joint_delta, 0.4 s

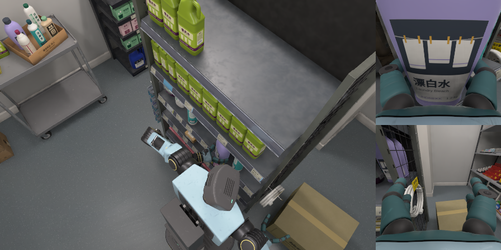R joints -47 68 -38 125 80 75 42, 291 -278 105, 100 1 0, 1 -100 0, 112, tips 19 -67 131, 19 67 130, -19 67 130, -19 -67 131. L joints -16 69 -52 111 67 51 63, 377 225 71, 89 -45 0, -45 -89 0, 103, tips 18 60 131, 19 -60 131, -19 -57 132, -19 57 132. Torso joints 732. Base. Camera -175 -181 1655, 28 39 -88, 77 -63 -3

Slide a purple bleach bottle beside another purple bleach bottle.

R501498499497498500502500t500499500i500500500r500500500 L429290457560568525186486t500472503i500541501m500539501r500461500 T501 B500500500
